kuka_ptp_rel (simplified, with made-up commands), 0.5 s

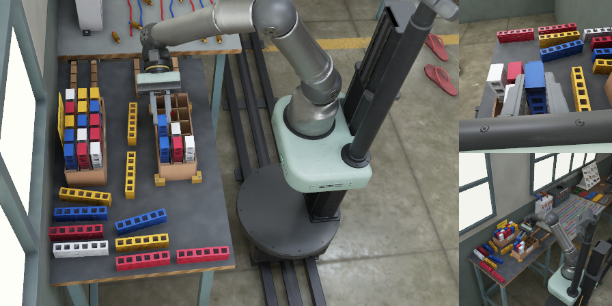R joints -24 30 -44 110 76 97 42, 502 116 982, -1 91 -42, 100 0 -2, 22. Torso joints 409. Base. Camera 562 994 2093, -16 -56 -81, -98 15 9

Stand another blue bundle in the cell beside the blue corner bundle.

PTP_REL {A1 1.63, A2 3.68, A3 1.94, A4 1.50, A5 1.39, A6 -0.97, A7 -4.70}
GRIP(17.1)
